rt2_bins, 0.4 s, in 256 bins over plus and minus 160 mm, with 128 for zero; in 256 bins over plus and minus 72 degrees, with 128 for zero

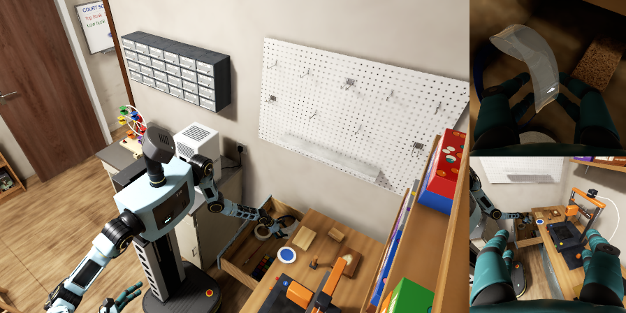R 362 -352 654, 32 88 -35, 95 -31 8, 112, tips 19 -66 131, 19 66 131, -19 66 131, -19 -66 131. L 417 538 50, 50 40 -77, 54 -84 -7, 39, tips 19 20 133, 19 -35 133, -19 -27 132, -19 21 131. Camera 810 -499 1567, -45 62 -64, 81 59 0

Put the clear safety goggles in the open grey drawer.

0 128 128 128 128 128 128 0 128 128 128 128 128 128 128 128 128 128 128 128 128 128 128 128 128 128 200 128 128 128 128 128 128 128 128 128 128 128 128
